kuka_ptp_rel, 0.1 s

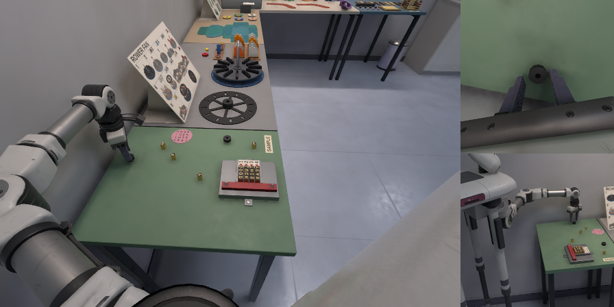R joints -34 93 95 68 85 87 62, 874 6 35, -1 0 -100, -99 10 1, 41. Torso joints 581. Base. Camera 239 -41 573, 60 -35 -72, -51 -86 0

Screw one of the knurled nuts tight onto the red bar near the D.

PTP_REL {A1 0.02, A2 -0.39, A3 0.28, A4 0.04, A5 0.28, A6 -0.41, A7 0.28}
